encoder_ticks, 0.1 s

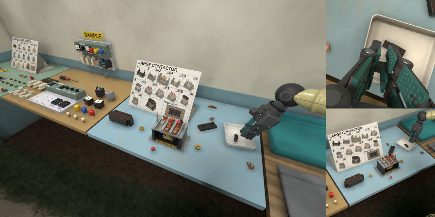R joints 113 55 64 110 -67 -67 -45, 696 -212 78, -2 31 -95, 100 5 0, 11. Torso joints 566. Base. Camera 134 24 579, 76 23 -60, 29 -96 0
3337,2673,2779,3300,1290,1290,1531,11,566,0,0,2048

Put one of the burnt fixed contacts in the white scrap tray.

3330,2681,2767,3295,1281,1297,1515,7,567,0,0,2048
